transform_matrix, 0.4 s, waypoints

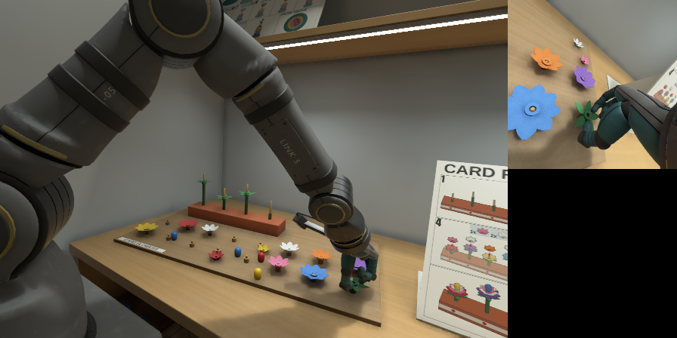R 483 -265 23, 0 0 -100, 89 -45 0, 11, tips 14 22 90, 15 54 92, 6 37 59. Base. Camera -11 -340 314, 83 54 -16, 55 -83 5
matrix: 0.450 0.893 -0.002 0.483 0.893 -0.450 -0.002 -0.265 -0.002 -0.001 -1.000 0.023; gripper: 0.011; thumb: 0.014 0.022 0.090; index: 0.015 0.054 0.092; middle: 0.006 0.037 0.059
base: 0.000 0.000 0.000

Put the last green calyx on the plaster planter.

matrix: 0.418 0.908 -0.002 0.489 0.908 -0.418 -0.001 -0.254 -0.002 -0.002 -1.000 0.058; gripper: 0.009; thumb: 0.014 0.023 0.090; index: 0.015 0.051 0.091; middle: 0.006 0.037 0.058
